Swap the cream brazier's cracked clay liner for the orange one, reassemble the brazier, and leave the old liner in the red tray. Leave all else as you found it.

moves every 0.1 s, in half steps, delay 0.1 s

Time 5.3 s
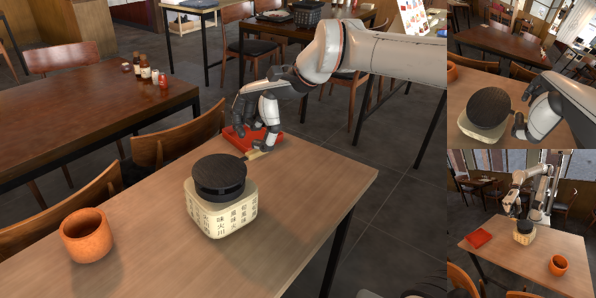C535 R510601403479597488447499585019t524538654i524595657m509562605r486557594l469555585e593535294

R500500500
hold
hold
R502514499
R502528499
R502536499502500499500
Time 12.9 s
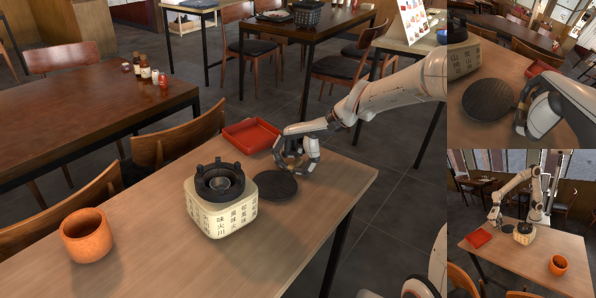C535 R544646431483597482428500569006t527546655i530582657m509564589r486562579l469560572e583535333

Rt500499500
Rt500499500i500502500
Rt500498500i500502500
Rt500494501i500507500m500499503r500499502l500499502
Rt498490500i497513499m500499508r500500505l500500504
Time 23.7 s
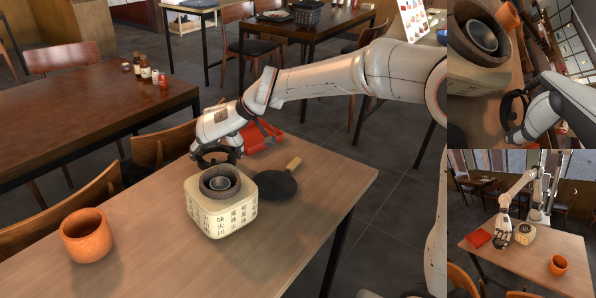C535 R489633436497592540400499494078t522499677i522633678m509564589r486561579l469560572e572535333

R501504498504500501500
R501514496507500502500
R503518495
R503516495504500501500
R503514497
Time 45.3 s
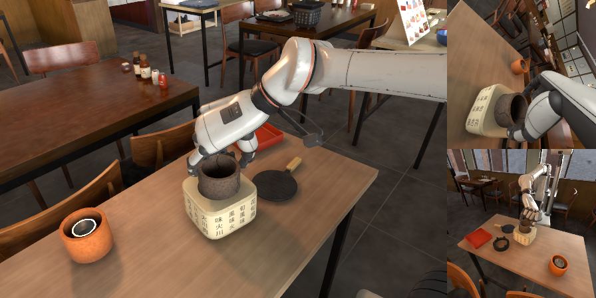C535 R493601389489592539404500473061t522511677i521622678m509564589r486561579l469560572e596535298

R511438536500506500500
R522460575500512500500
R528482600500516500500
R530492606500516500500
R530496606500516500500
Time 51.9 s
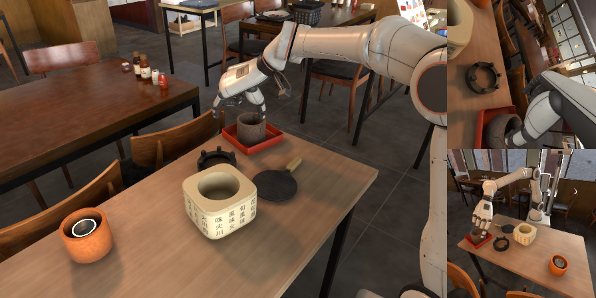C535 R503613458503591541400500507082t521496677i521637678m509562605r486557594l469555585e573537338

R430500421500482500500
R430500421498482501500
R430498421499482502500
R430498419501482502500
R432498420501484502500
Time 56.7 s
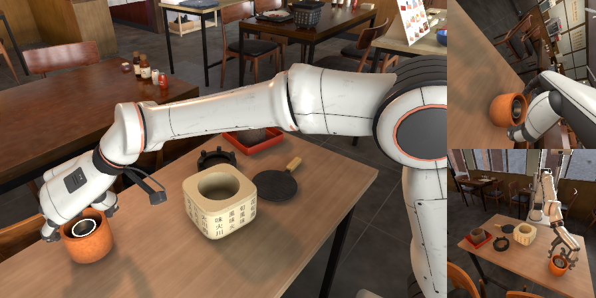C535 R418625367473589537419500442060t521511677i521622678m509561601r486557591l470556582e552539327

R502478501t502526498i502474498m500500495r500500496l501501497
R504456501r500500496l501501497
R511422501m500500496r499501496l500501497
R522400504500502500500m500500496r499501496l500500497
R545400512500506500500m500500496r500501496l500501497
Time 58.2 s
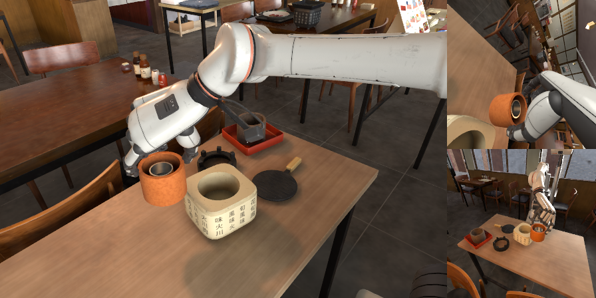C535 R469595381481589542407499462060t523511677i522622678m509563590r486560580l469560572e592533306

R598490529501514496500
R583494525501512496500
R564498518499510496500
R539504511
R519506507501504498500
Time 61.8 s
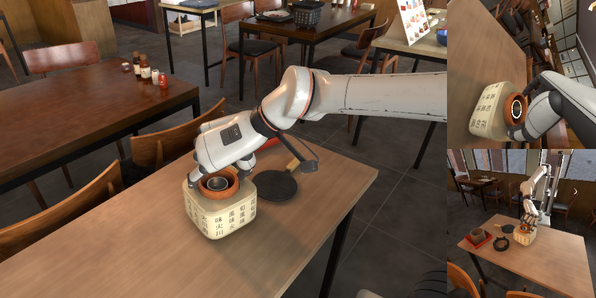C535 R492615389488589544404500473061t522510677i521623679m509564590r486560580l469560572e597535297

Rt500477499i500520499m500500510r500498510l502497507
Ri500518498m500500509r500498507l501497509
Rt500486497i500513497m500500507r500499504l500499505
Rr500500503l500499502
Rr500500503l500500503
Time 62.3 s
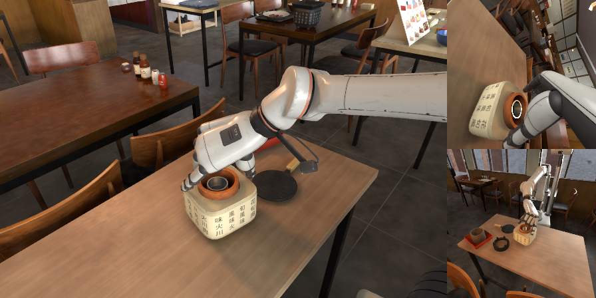C535 R492616389488589544404500473098t521485676i521647677m509562605r486558589l469556581e597535298

Rr500500503
Rr500499502
Rr500499502l501499501
Rl501499501
hold
R501496502
R500480508
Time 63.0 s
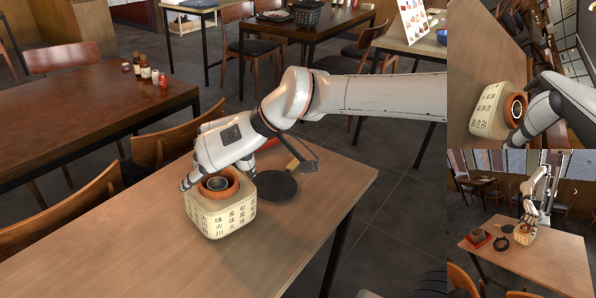C535 R492615389488589544404500473100t521484675i521648676m509562605r486557594l470555585e597535298

R500466521500502500500
R497468553498508501500
R495478587498512499500
R494490606498514499500
R493498609500514500500
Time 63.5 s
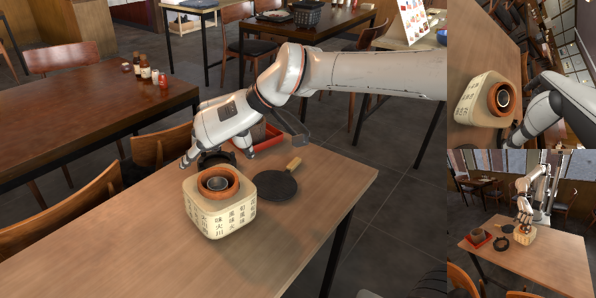C535 R491609406491590543402500480100t521484675i521648676m509562605r486557594l470555585e588533307

R493504609502514501500
R494514606502514501500
R494536593500512500500
R494558579502510499500
R496566549504506501500
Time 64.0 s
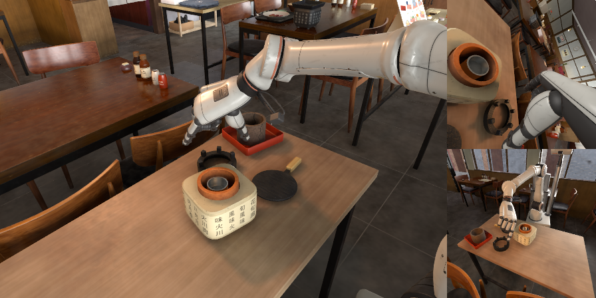C535 R489617433497591542400501492100t521484675i521648676m509562605r486557594l470555585e576534326

R500560521
R501538504502502501500
R502522499
R501508498502500501500
R501504498
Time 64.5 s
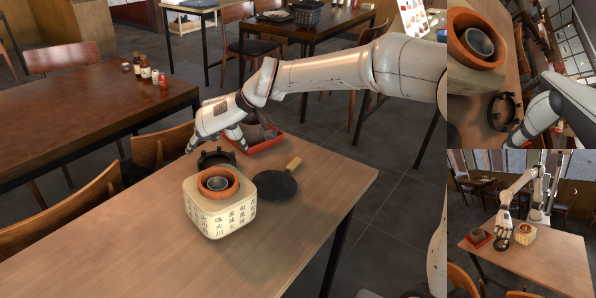C535 R489627436497590543400500494100t521484675i521648676m509562605r486557594l470555585e574535330

hold
R500500500
hold
hold
R501498498
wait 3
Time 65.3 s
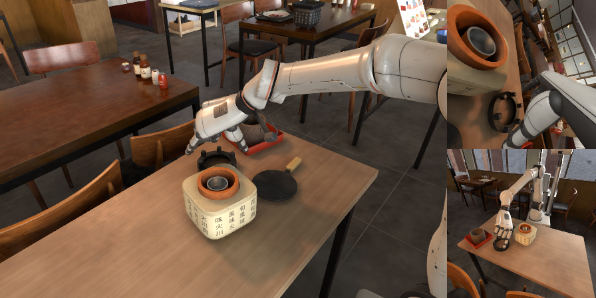C535 R489627436497590543400500493100t521484675i521648676m509562605r486557594l470555585e574535330

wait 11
R500510500
R500522500
R502530499
R502530499
R502530499
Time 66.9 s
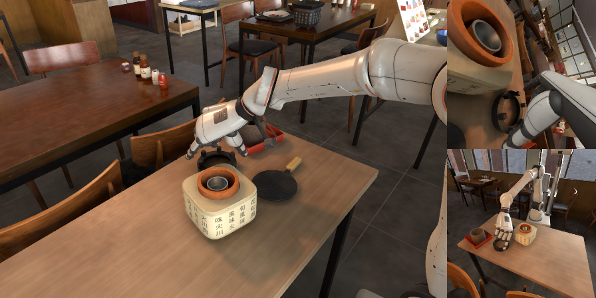C535 R489633436497590543400500493100t521484675i521648676m509562605r486557594l470555585e573535332

R500528500t500503501i500491502
R500526500t500508502i500486502
R502522499t500511501i500484501
R501512498t500512501i500489500
Rt500510500i500502500
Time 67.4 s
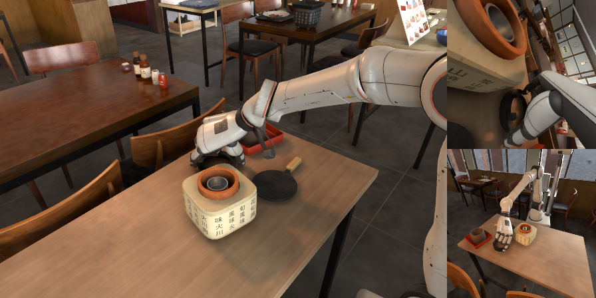C535 R489640436497590543400500493080t522496677i521633678m509562605r486557594l470555585e571536334

R502500499t500499500i501498501
Rt500508501i501487501m500500498r500500498l500501498
Rt500516502i501476501m500499495r500500496l501500496
Rt500526502i501472500r500500496l501501496
Rm500500495r500500496l501501496
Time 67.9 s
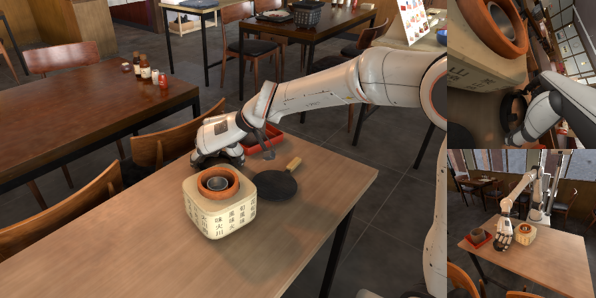C535 R489640436497590543400500493078t521497677i521631678m509561601r486557590l470556581e571536334

Rt501527502i501473500m500500495r500500496l501501496
R502494499r500501496
R502478499m500500496r500501496l500501497
R501454498m500500496r500501496l500501497
R500420494
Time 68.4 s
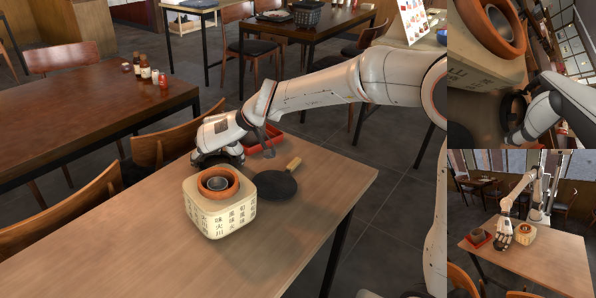C535 R489636436497590543400500493078t523497677i521631678m509562594r486558584l470558576e572535333

R502394487500498500500t498527501m500501496r499501497l500501497
R502386472500496500500
R504394457500496500500m500502498r499502498l500501498
R506406436500492500500
R507420419499490498500
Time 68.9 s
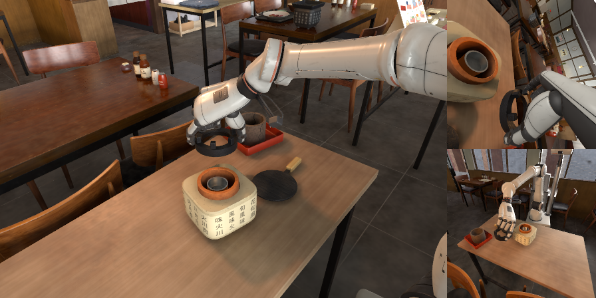C535 R490610427495590544401499489078t523497677i521631678m509563590r486560580l469559573e579533320

R509442405499488498500t498526501m500501499r500502499
R508462395500488500500
R509478391498486501500
R507486391498486499500
R506496408498488499500
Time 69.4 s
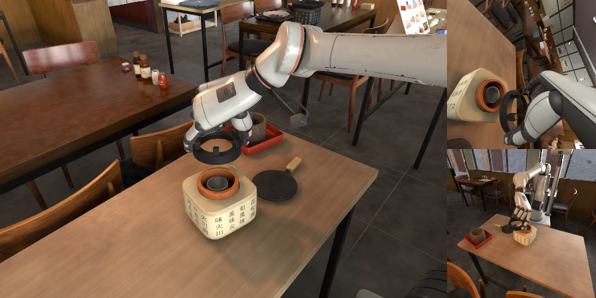C535 R491601399490589544403500477079t523497677i521631678m509564589r486561580l469559572e592534302

R506502429498490499500
R504506459
R502506479
R500504494
R501500498498498501500
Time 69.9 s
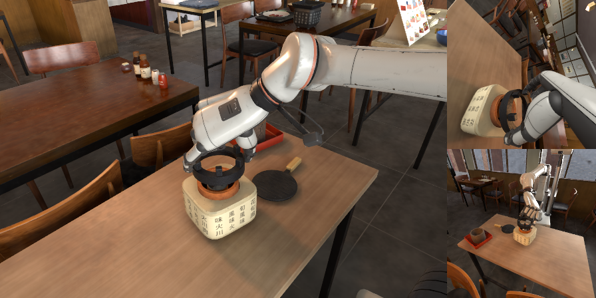C535 R492603388488590543404500473079t523497677i521631678m509564589r486561580l469559572e597535297

R502498499
hold
hold
hold
R499508498502500499500
R498520499504500501500
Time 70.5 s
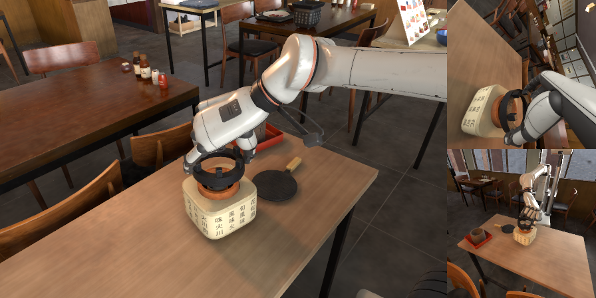C535 R492603388488590542404500472079t523497677i521631678m509564589r486561580l469559572e597535297

R498524499
R499520498502500501500t497526501i502473500
R502516499
R502516499
R502514499
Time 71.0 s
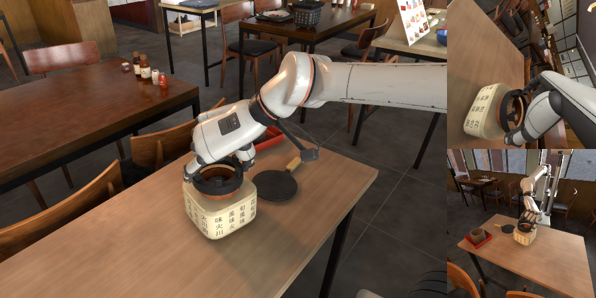C535 R491610388488589544404500473079t521497677i523631678m509564589r486561580l469559572e597535297

R501514498
R501514498
R502512499
R502506499t499526502
hold
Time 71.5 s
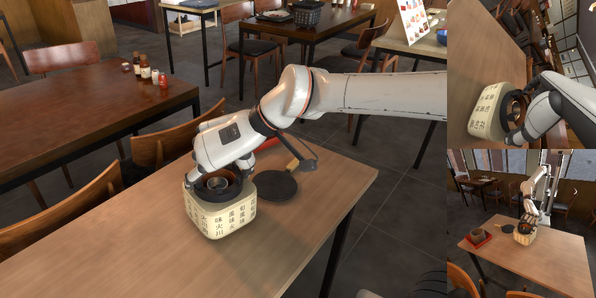C535 R491615388487589544404500473079t521497677i523631678m509564589r486561580l469559572e597535298

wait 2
R500502500t500513502i500487501
Rt501500500i500499500
Rt500499500i500501500
R502500501t500499500i500502500
Rt500499500i500502500
R500500500t500498500i500502500
Rt500492499i500507501m500498506r500497504l500498504
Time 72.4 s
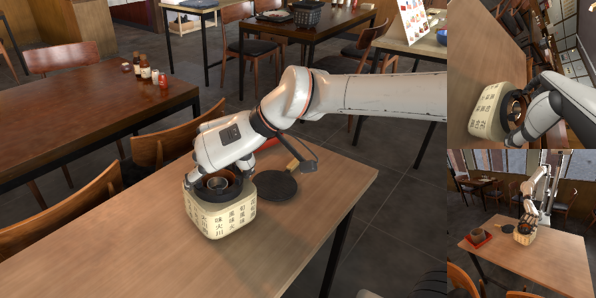C535 R491615388487589544404500472084t521494677i522634678m509564589r486561580l469559572e597535298

Rt501491499i500510500m500497510r500498504
Ri500511498m500497511r500497509l501497505
Rm500500509r500499506l501499507
Rt500499500m500501506l501500505
Rr500500503l500501504
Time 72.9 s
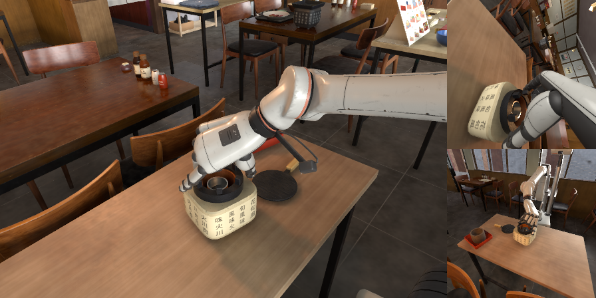C535 R491615388488589544404500472098t522485675i522646677m509561602r486558589l469556580e597535298

Rm500500502r500499504l500500503
Rr500500503
Rr500500503l501499501
Rl501499501
hold
hold
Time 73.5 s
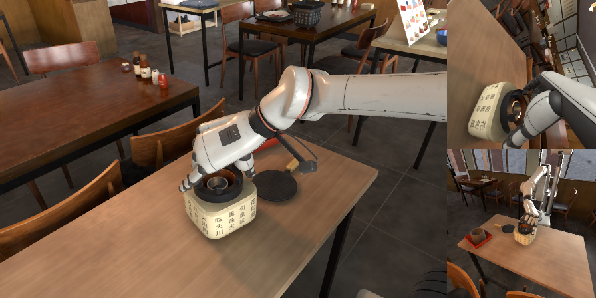C535 R491615388488589544404500472098t521484675i522646677m509562605r486557594l470555585e597535298

R502478501
R505456503498502501500
R516436512494508502500
R528432525488514502500t500502501i499497501
R541444538484522503500t500508501i499491501
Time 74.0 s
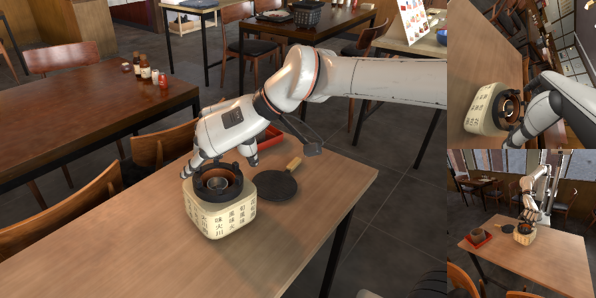C535 R496602392489591540402497480096t521485676i521644678m509562605r486557594l470555585e597535296

R547462546480526504500t500512501i500488501
R550478548478528504500t500513501i500491500
R549488546480526504500i500495498
R546496543482526503500i500494499
R546500543480526502500t500503498i500490499
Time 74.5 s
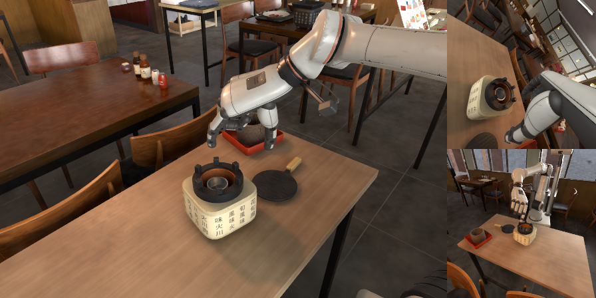C535 R508597402492596526400491503074t522500677i521629678m509562605r486557594l470555585e591534297

R546500543480526502500t500509499i500488500
R546500543482526503500t500511500i500488500
R546500541482526503500t500512500i500487492
R546502541482524503500t499511500i500488486
R546506541482524503500t500510496i502489480
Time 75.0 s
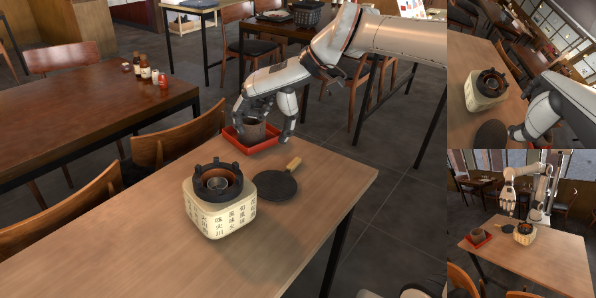C535 R520598412492599509405490528047t521516677i522607670m509562605r486557594l470555585e586533303

R546510541482524503500t500509492i502490487
R545514539482524503500t501510485i502491494
R545518539484524503500t500507486i500497499
R542524536484522503500t501508487i500498500
R539528534486520502500t501507495
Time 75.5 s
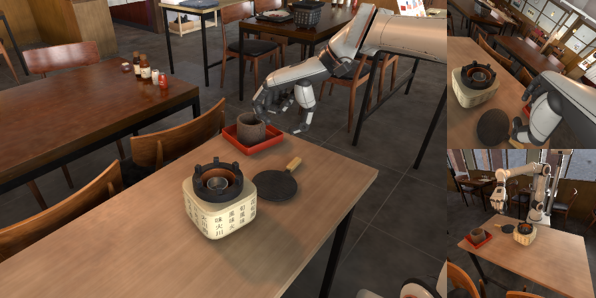C535 R532602422488599494414493550027t522531659i524596657m509562605r486557594l470555585e583532312

R534534530488518502500t500502502i501495498m500500499r500500498l500500499
R531540526490516501500t500497501i500499500m499500500r500499500l500501500
R528546523490514501500t501501497r500499500
R525550520492512500500m500500501r500500501
R517552516494508500500
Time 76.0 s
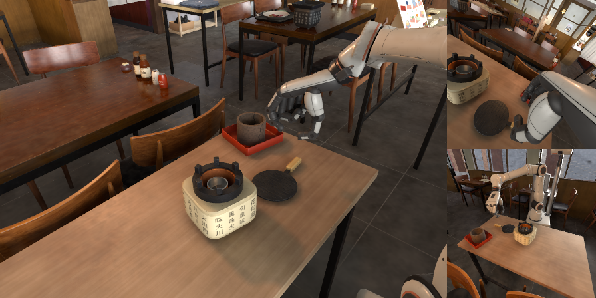C535 R541615429484597484423498563022t524535655i524595657m509562605r486557594l470556585e583533320

R514554511496506501500t500503499i500499499l500499500
R511556507498504501500t500503500i500500499
R507556504500504500500
R502554501i500501500
R502548499
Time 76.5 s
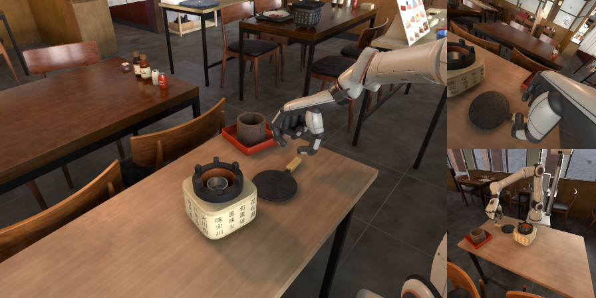C535 R543629431483597482425499566019t524538655i524595656m509562605r486557594l469555585e583533327

R502534499
R500520500
R500508500
R499502498
hold
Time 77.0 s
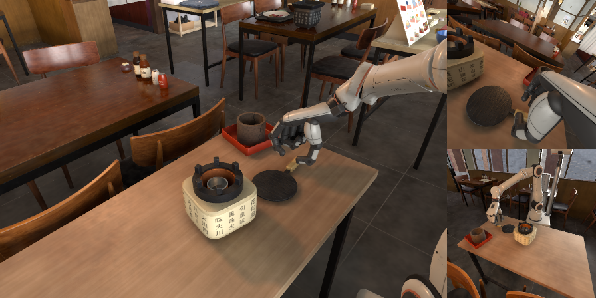C535 R543635431483597483425499566019t524538655i524595656m509562605r486557594l469555585e583534329

hold
hold
R500514500
R500528500
R499538498498500501500
R501536498
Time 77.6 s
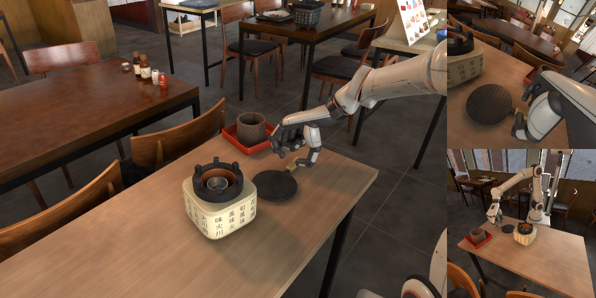C535 R543639431483597483425499566019t524538655i524595656m509562605r486557594l469555585e583534331

R502534499
R500528500
R499518498
hold
hold
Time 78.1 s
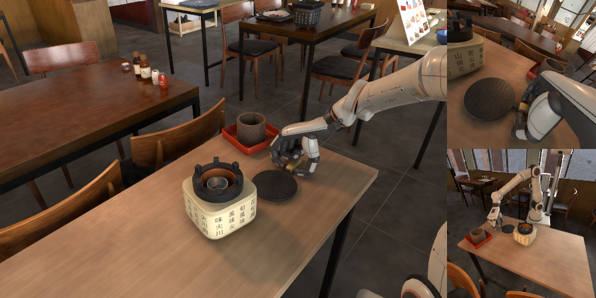C535 R543646431483597482425499566019t524539654i524595656m509562605r486557594l469555585e583535334

R499498498
Rt500502500i500498500
Rt500504500i500496500
R500498500i500496500
Rt500503500i500496500
Rt500502500i500496500
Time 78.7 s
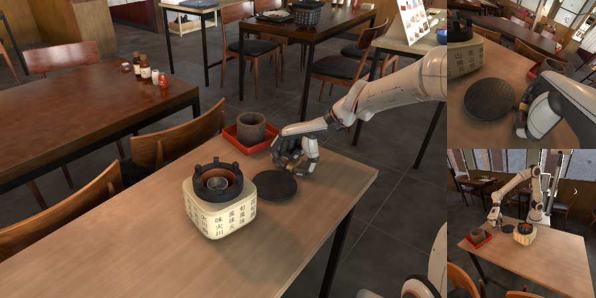C535 R543646431483597482425499566013t524542655i524591656m509562605r486557594l469555585e583535334

Rt500502500i500495500
Rt500502500i500495500
Rt500503500i500495500
Rt500503500i500495500
Rt500498500i500495500
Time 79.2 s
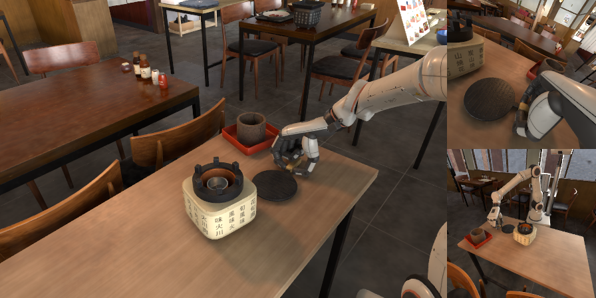C535 R543646431483597482425499566007t524545655i525585657m509562605r486557594l469555585e583535334

Rt501503498i501497498m500500499r500500499
Rt501511495i502490494m500500496r500500496l501501497
Rt502519492i503485491m500499495l501501496
Rt502519492i503483491m500500495r500500496
Rt502520492i503482491m500500495r500500496l501501496
